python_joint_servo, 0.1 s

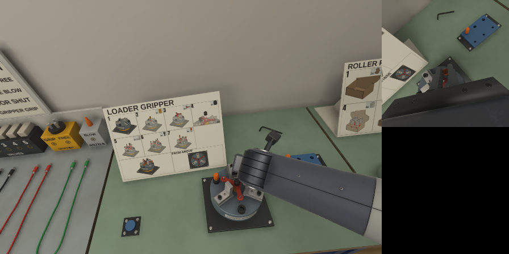R joints -38 23 99 139 -48 85, 481 189 157, 51 -21 -83, -38 -92 0, 15. Torso joints 524. Base. Camera 173 343 683, 69 4 -72, -4 -99 -10
arm.servo_j([-0.656, 0.406, 1.721, 2.432, -0.830, 1.492])
arm.gripper.move(0.015)
torso.move(0.524)
base.move(0.000, 0.000, 0.000)

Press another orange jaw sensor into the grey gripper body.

arm.servo_j([-0.657, 0.412, 1.727, 2.424, -0.821, 1.503])
arm.gripper.move(0.009)
